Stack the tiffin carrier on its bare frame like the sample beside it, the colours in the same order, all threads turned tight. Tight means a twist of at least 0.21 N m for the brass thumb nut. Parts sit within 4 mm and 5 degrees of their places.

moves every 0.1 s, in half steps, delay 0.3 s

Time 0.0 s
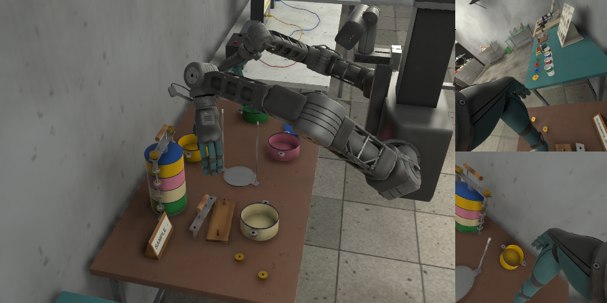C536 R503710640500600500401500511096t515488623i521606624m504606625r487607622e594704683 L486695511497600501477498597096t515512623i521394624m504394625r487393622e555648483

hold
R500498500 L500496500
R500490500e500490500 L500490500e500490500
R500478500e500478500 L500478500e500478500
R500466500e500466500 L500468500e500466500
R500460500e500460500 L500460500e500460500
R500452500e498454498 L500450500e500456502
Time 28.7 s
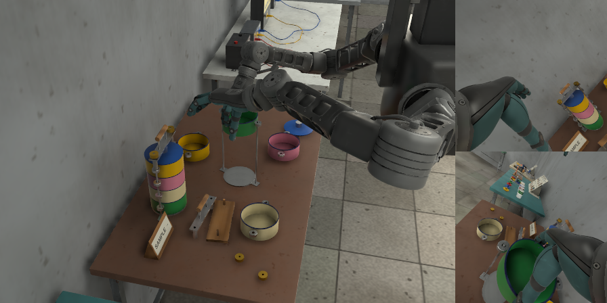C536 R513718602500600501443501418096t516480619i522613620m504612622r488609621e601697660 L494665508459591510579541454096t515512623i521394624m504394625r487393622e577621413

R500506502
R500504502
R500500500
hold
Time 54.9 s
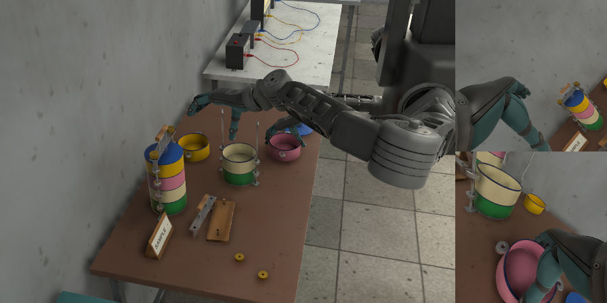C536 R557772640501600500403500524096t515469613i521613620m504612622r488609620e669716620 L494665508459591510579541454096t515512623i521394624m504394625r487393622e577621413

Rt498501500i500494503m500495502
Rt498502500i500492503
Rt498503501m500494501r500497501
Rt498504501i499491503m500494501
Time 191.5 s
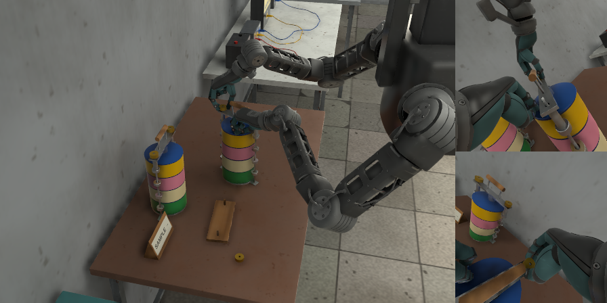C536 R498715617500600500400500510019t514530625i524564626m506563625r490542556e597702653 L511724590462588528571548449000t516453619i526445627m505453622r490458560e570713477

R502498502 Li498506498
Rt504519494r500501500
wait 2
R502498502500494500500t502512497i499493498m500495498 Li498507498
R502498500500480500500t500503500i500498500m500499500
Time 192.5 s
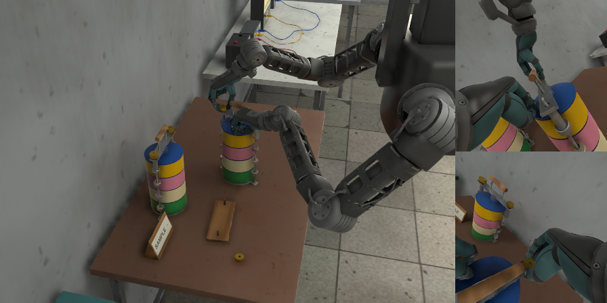C536 R497715618501600501400501498021t516528625i525565626m506563626r490543556e598700656 L511724590462588528571548449000t516455620i525446627m505451623r490458560e570713477

R502502498498386500500r500499502 Lt504472484i493523489r500499497
R504502499500384500500r500498506 Lt504478487m500509494
R504502499500384500500t500501499i499500499r500497507 Lr500499498
R503502496498388500500r500498506 Lr500499498
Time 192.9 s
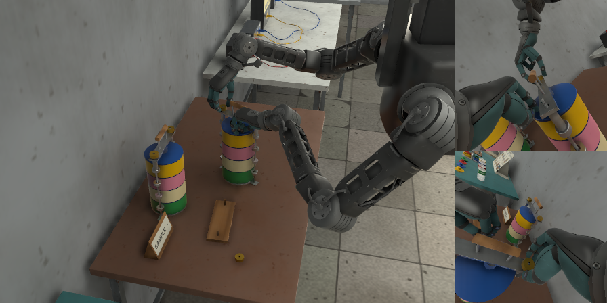C536 R497715618501600501430501428029t515524625i525569626m506568625r490543556e592694657 L511724591462588529571548449000t516445617i525447627m505459619r490459560e570713477

R503500496498426500500r500499504 Lt503479488m499506497
R504500499500470500500r500500503 Lt503482489i493521490m499504498r500499498
Lt502489494i495517493m500501499r500499498
Lt501497498i496513495m499497501r500499498
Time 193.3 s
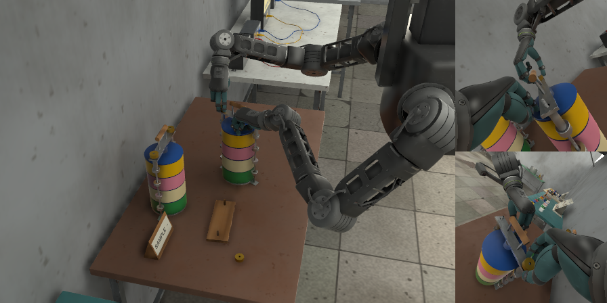C536 R497715617500600500504500400028t515525624i524569625m506568625r490540563e577687650 L511724590461588528571548449000t516445618i525446627m505460618r490457557e570713477

Lt500505502i496508497m499494502r500499498
Lt499514506i496502499m500492504r500499498
R506504499 Lt500514506r500500501
R504504499 Lt499513505i498503499r500501504
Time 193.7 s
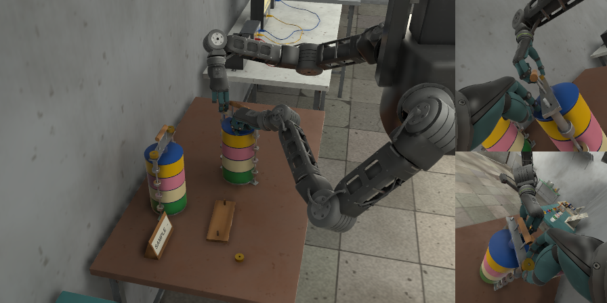C536 R497715617500600500510500400028t515525624i524569625m506568625r490540566e577687650 L510724590462588528571548449000t517444618i528449626m505457620r490456554e569712477

Lm500494503r500502505
R504502501 Li499503499r500502504
R504502501
Lt498512503r500500502
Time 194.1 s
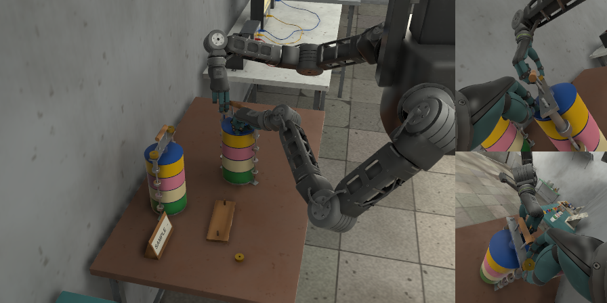C536 R498715617500600500509500400028t515525624i524569625m506568625r490540566e577687650 L511724590462588529571548449000t517447619i526447626m505456620r490457556e570713477

Rt500504500i500496500m500495500 Lr500500501
hold
R502502502500502500500t500504500i500496500m500495500 Li499502500
Rt500499500i500496500m501500500 Lt498511504
Ri500496500
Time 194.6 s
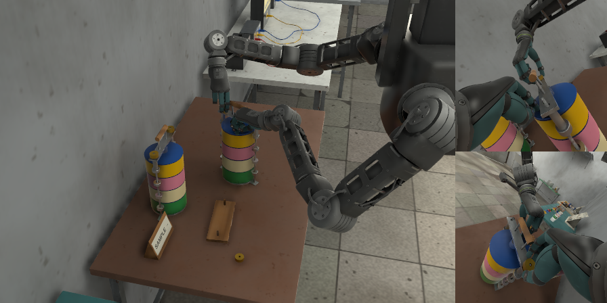C536 R498715617500600500509500400025t515527624i524567625m506566626r490540566e577687650 L511724590462588529571548449000t517448618i527447626m505456620r490458560e570713477

R502502500500502500500t500506499i500499500m500496499
R502502500502516498500t501512497i499497498m499493497r500500497
R502502502502560498500 Lt497510503i500502499
R504502503500598500500t501512497i499495498r500500497
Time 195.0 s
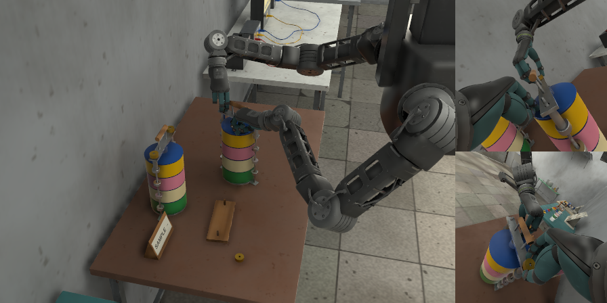C536 R498715617500600500509500400024t515526624i524564626m507565626r490540566e577687650 L511724590462588528571548448000t517450619i527446627m505456620r490458560e570713477

R504500503500614502500r500500497 Lm500494503
R502500502500614502500t501512497i499493499m500493498e572530527 Li499503500
R502500502500612502500t502514496i499492498m500492497r500500497 Lt498505501i498504499
R504500503500610500500t501515496m500492497r500501497 Lt499496499i497508498m500502500r500500501
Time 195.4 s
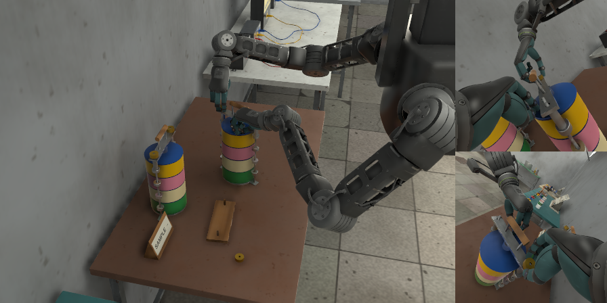C536 R498716618501600501460501408020t515529624i524564625m506564625r490540562e590693657 L511724590462588529571548449000t516454620i527446627m505454621r490458560e569713477

R502500502500610500500 Lt501483492i495515494m499509495
R502500500500610502500r500501498 Lt504471484i492521490m499515491r500500499
R502500502500578502500i498492498m500492497r500501498 Lt503473484r500499497
R504500503500534502500 Lt503484490m500507496
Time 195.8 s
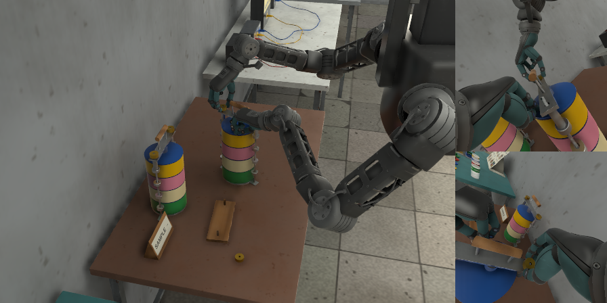C536 R498715618501600501406501466019t515530624i524564625m506564625r490541559e598697658 L511724590462588528571548448000t516454620i527447626m504452623r490458560e569713477

Lt503486492i494519490r500499497
Ri498491497r500501499 Li494520490m499505498
R502500502t501513496i498492497m500493497 Li494520490
R502500502500494498500t500505499i499497499m500497499 Lt503487492i495518490m499504497r500499499
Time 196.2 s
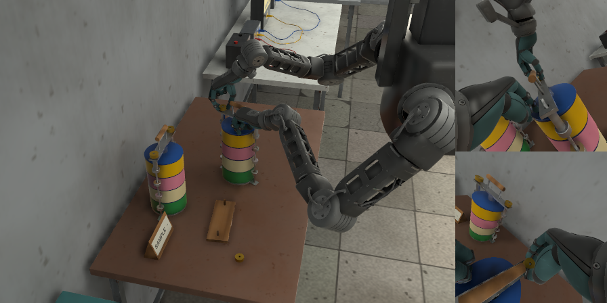C536 R498715618500600501401500510019t515530624i524564625m506563625r490542556e597700655 L511724591462588529571548449000t516440615i525449626m505461618r490457558e569713477

R502500500500486498500t500499500i500501500m500501500r500499501 Lt501494497i497514493m499501499r500499498
R502500500500454498500t500498500i500503500m500503500 Lt499502502i498509495m499497501r500499498
R504502501500416498500t500498500i500504500m500504500e508480524 Lt497510505i497503497m499493502r500499498
R506502503500396500500 Lt496518508i498499499m498490504r500499498
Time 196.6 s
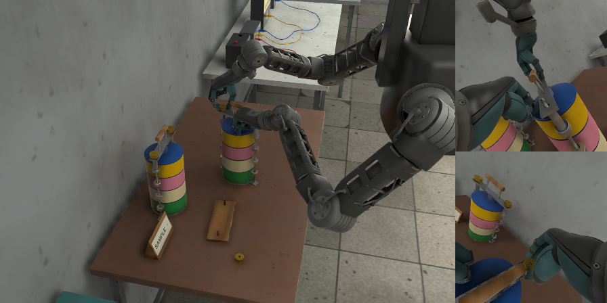C536 R498715618500600501400500508021t515529624i524564625m506563625r490543556e597700655 L511724590462588528571548449000t517440615i525450625m505460619r490457556e569712477

R504502501498390500500 Lt498518508i499499500r500500501
R502500498498386500500m500501500r500499503 Lt498516507r500501503
R502500498498384500500r500499505 Lr500502504
R502502498498382500500t500499500r500499506 Lm500495502r500502504
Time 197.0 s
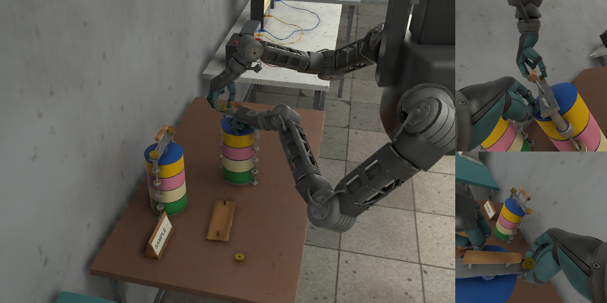C536 R498715618501600502413501450027t515526624i524568625m506567625r490542557e597695659 L511724590462588528572547449000t516443618i526450623m504454620r490456554e569713477

R503502496500382500500r500499506 Lt498514505r500501503
R503500496500412500500 Li501500500
R504500499500458500500 Li501499501
Rr500500501 Lt497514504r500500501
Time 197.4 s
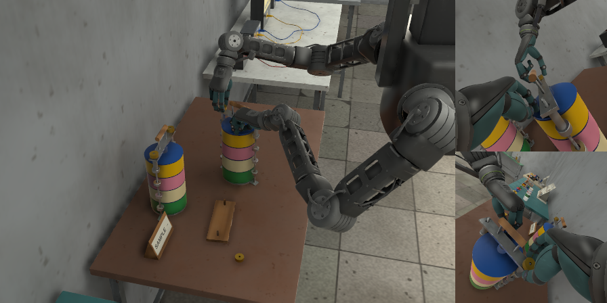C536 R498715618500600500480501402028t515526624i524569625m506568625r490541562e581689653 L511724590462588528571547448000t516445619i526449623m504453621r490458558e569713477

R504504501 Lt497514504
Li501499501
hold
Lt496514505
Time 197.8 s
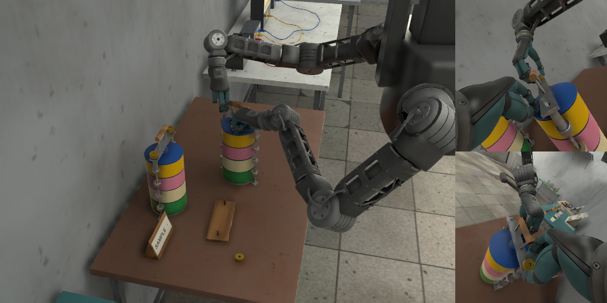C536 R498715617500600500510500400028t515525624i524569625m506568625r490540565e577687651 L511724590462588528571547448000t516446619i526449624m504453621r490458560e569713477

Lt496514504
R502500500
Li501498501
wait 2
R504504501t500505500i500496500m500495500 Li502498501
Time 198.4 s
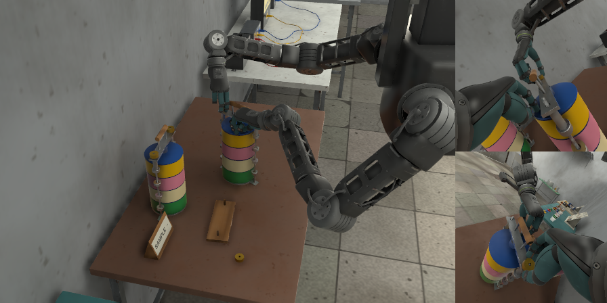C536 R497715617500600500509500400028t515525624i524569625m506568625r490540566e577687651 L511724590462588528572547449000t516448619i527450624m504454620r490458560e569713477

R506504501500502498500 Lt496512504
Rt500502500i500496500m501495500 Lm499494503
Rt500499500i500496500m501500500
R504502501500502500500i500496500
R504502501500510500500t500504499i499500500m500498499
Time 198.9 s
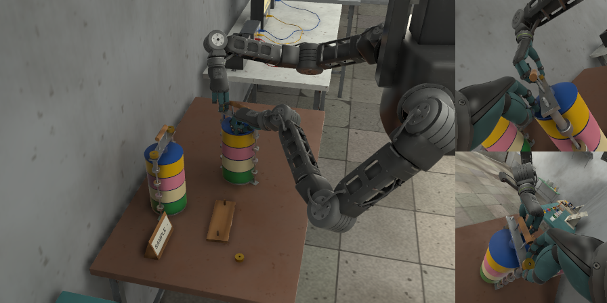C536 R498715617501600501508501400023t515527625i524565625m506564626r490540566e577687651 L511724590462588528572547449000t516450619i527449624m504453620r490458560e569713477

R504502503500550500500t501512497i499498499m499494498r500500499 Li501499501m499495503
R504504503500592500500t501512497r500500497
R506502503500612500500t502512497i499495498
R506502501500614500500t503513497i499493498m500494498r500500497e576526531
R504502499500614500500t504515496i499492497r500500497e560542504
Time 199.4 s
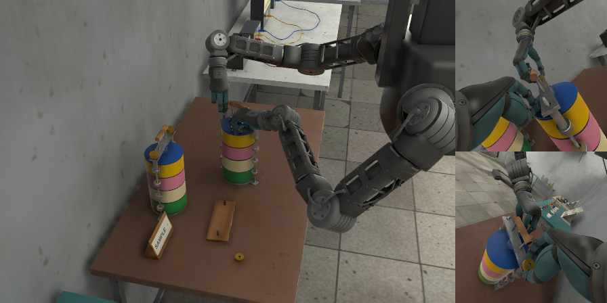C536 R497715618501600501484501401021t514528624i524565625m506563625r490540565e585690655 L511724590462588528572547448000t515452620i527449624m504453621r490458560e569713477

R504502499500614500500t504516495i499491497m500492497e541546487 Li500499500
R504502499500616502500r500500497 Lt497509502
R504500501500616502500
R502500498500582502500r500501497 Lt500495498i498505499m500504498
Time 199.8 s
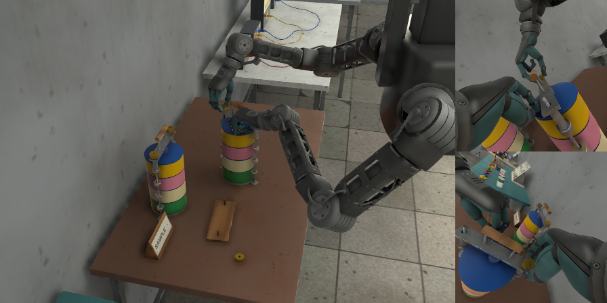C536 R497716618501600501416502445019t513529624i524564625m506563625r490540561e597698657 L511724590462588528572547449000t515453620i527450624m504452622r490458560e569713477

R502500498500536500500 Lt502480491i496511496m501513494
Lt505470483i494517493m500516491r500500498
Rt505516496r500501499 Lt504473484i493515493m498516491r500499497
Rt504512497i499493498m500495498 Li495516492m495515491
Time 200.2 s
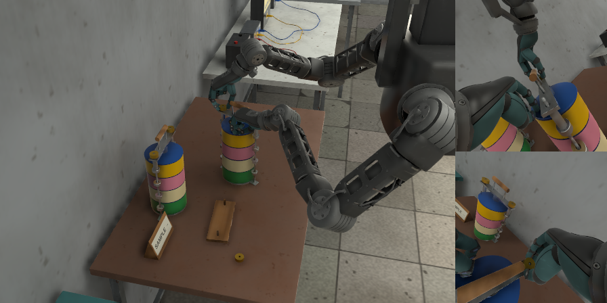C536 R498716618500600500400500509019t513529624i524564625m506562625r490541558e597702653 L511724590462588528571547448000t514454620i527450624m503450623r490458560e569713477

Rr500501499 Lt504472483i499521490m496515491r500499498
Rt503514497i498491498m500494498r500501499 Lt504471483
Rt502509498i499495499m500496499 Lt504471483r500500499
R502500498t501502500i500499500m500499500r500500501 Lm497515491r500500499
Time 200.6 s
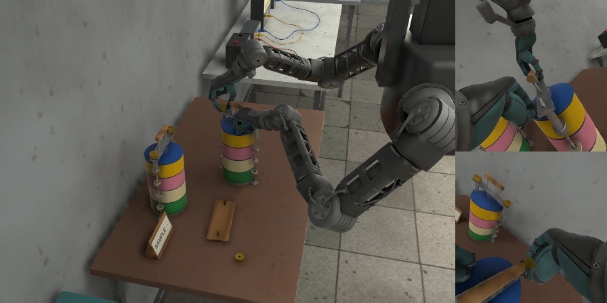C536 R498716618501600500401501510019t514530624i524565625m506562625r490542557e597702653 L512724591462588528571547448000t515453620i519447625m507452623r490457558e569713477

Rt500499500i500502500m500502500r500499501 Lt504472483
Rt500497500i500504500m500503500 Lt505471483i496521490m498516491
hold
Ri500501500
Ri500499500 Lt503477487i496517492m499513493r500499498
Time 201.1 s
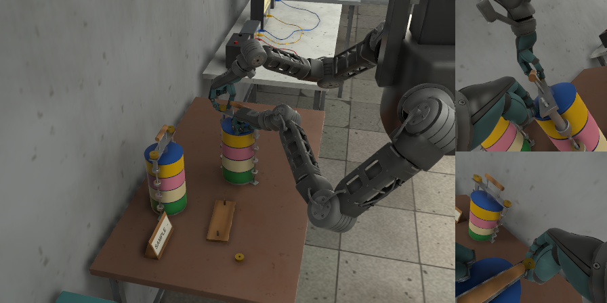C536 R498715618501600500401501510023t514528625i524566625m506564625r490542557e597702653 L511724590462588528571547448000t516452621i522449625m506452623r490457556e569713477

Lt502485491i498513494m500509495
Rm500502500r500500502 Lt500493496i499508497m499505498r500499498
Rt501500500r500499503 L506532501t499502499i499503499m500501500r500499498
Lt498509502i499499501m501496502r500499500
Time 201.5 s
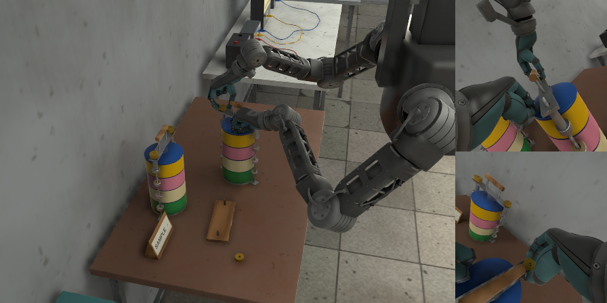C536 R497715618501600500401501510026t514526624i524568625m506566626r490542557e597702653 L511724590462588528571548449000t515451621i525450625m505452624r490456554e569713477

Lr500501502
Ri500501500r500500503 Lr500502504
Rm500501500r500500505 Lr500502505
Rt500499500 Lt498506502
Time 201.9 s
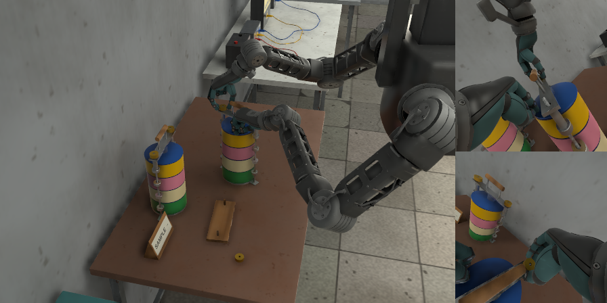C536 R498715618501600500401501510027t515526624i524567625m506568626r490541560e597702653 L511724590462588528571547448000t516453620i525450626m505454623r490456554e569713477

Rr500500503 Lt497506501i500499500
Lr500500501
Rr500500501
R502500502 Li501499500
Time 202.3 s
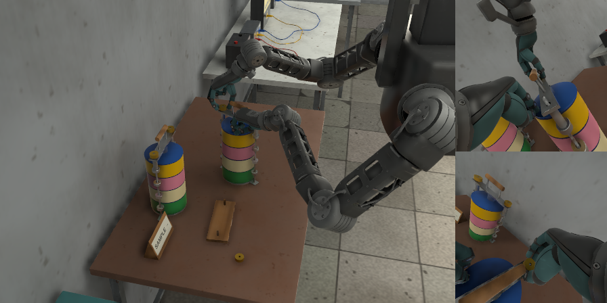C536 R498715618501600500401501510028t515525624i524568625m506569626r490541565e597702653 L511724590462588528571547448000t516453620i525450626m505454623r490458559e569713477

hold
Lm499496503r500500501
Lt497506502
Rt500497500i500504500m500503500
R504494501t500494500i500506500m500506500 L504522503
R504482501 L504510503i500500501m500499500
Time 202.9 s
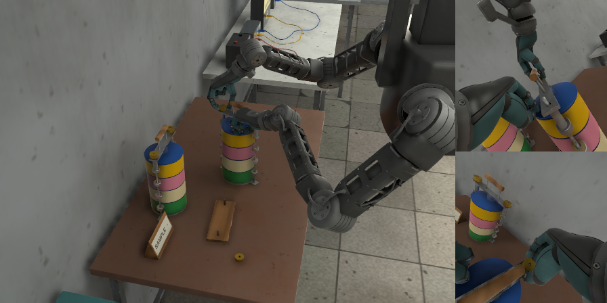C536 R497715618501600500401501510028t515525624i524568625m506569626r490541566e597702653 L511724590462588528571547448000t516454619i526449625m504454624r490458560e569713477

R504460501 L504482503t501490497i498506499m500505497r500501500
R502440500 L501450504t503476489i495513494m500512492
R500436490502498502500 L491416492t505468482i494518491m499517488r500500498
R500444476501494506500 L480404474498498500500t505470483m497516489r500499497e466468496
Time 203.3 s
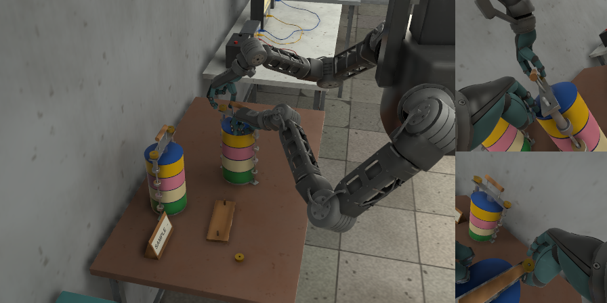C536 R498713618501600500401501510039t514520624i524574625m506574626r490541566e595701653 L511724590463589527572546448000t514458621i526449626m504450626r490458561e569712477

R508474455498490510500 L469418446496494499500m495516489e466468476
R511504439498488512500 L455436421496490499500t505470483i497518490r500499498e473472455
R514534421497484516500 L446452401496490499500t504476486i499516492m496514491r500499498e482476440
R514552407497480520500 L440456392496488499500t502484491i500511495m496510494r500499498e487476433
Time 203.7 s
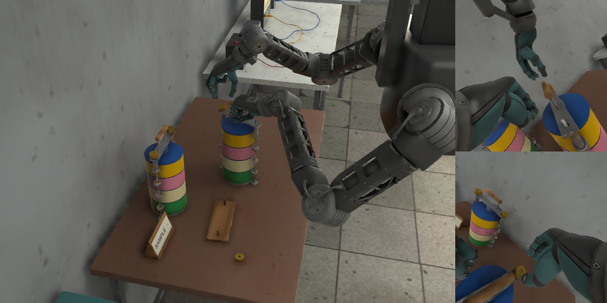C536 R498700615497600501400497507040t514519624i524574625m506575626r490541566e591699652 L509707587463589525573545448000t514454620i521450625m508451625r490458558e562706476

R516564397498476522500 L440460388496488499500t501492496i501506498m497506497r500499498e492476432
R517566393498476524500 L443460386496488499500t501501499i503501500m500502499r500499498e494474432
R517568393496476522500 L449460384494488499500t500508502i501497501m503497501r500499498e498474431
R517568391497476518500 L458460381494486499500t499507502r500501501e504474432
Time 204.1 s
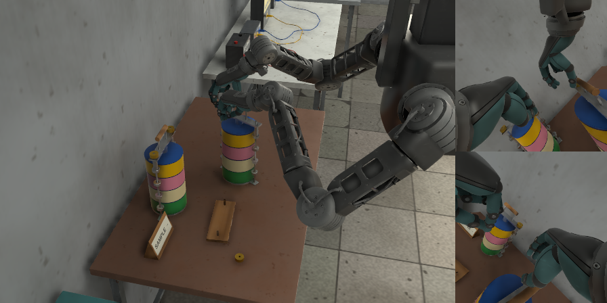C536 R500708597485599498401485495040t514519624i524574625m506575626r490541566e597706648 L497697565461590520577543453000t513451619i523452625m502451624r490457556e559701463

R515566391500476514500 L468460381496486499500r500502503e510474429
R515566391500476510500 L477460378496488501500m500499501r500502505e515472425
R513566393501476504500 L487458376496488501500
R513566393504476501500 L498458374494486499500t498511502i500499501m500498501r500502508
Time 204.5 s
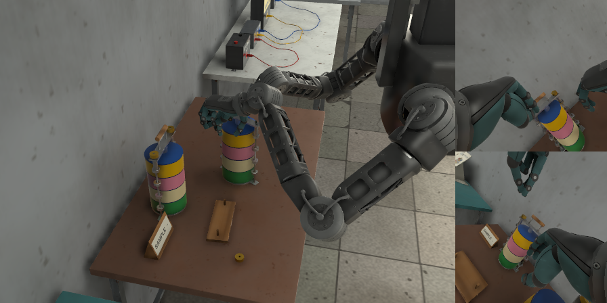C536 R503722574472596493407471478040t514519624i524574625m506575626r490541566e602714640 L487688540461591513581541459000t515454620i525449626m505450625r490457555e560696448

R511564392505476497500 L505460375494486499500t498507502r500501507
R511566390508476491500 L511460376496488501500t499505501i499500500m501499500
R511566390508476487500 L517462377496488501500t501502501m501501500r500500502
R509564390511476484500 L519462381496488499500t501500501
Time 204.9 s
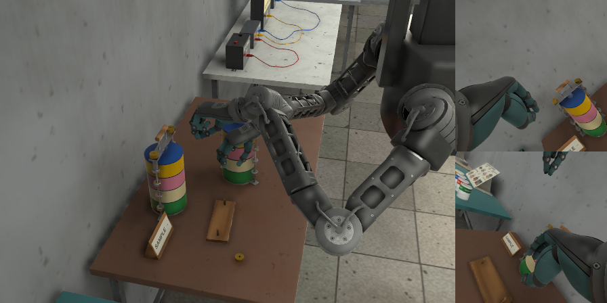C536 R505736551471595490413469461040t514519624i524574625m506575626r490541566e599719629 L485679514459591506585540466000t513462622i526448626m505448626r490460563e565690432

R509564390511476482500 L516466397496490499500e552458436
R509562390512476480500 L512472417496492499500t501499499i499503499m500503498e546460447
R510562394512476480500 L508480441498494500500t503484494i497510496m499510494r500500498
R509560402511478482500 L506490465498496500500t505470486i495516492m498516490r500500497
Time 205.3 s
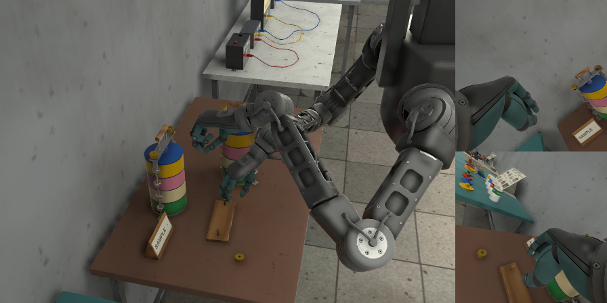C536 R508750527482598493419481444040t514519624i524574625m506575626r490541566e590719613 L488671488459591500587540472002t513465623i525449626m506448626r490460566e577682416

R507560424508484487500e461474432 L503494482t505469484i495515492m499515490r500500497
R506562452506490491500e462472461 Lt503480490i497511495m499510494r500500497
R501552480e472478483 Lt501489495i499507497m499505497r500500497
R499534494e487486494 Lt500498499i499502499m499501500r500500497
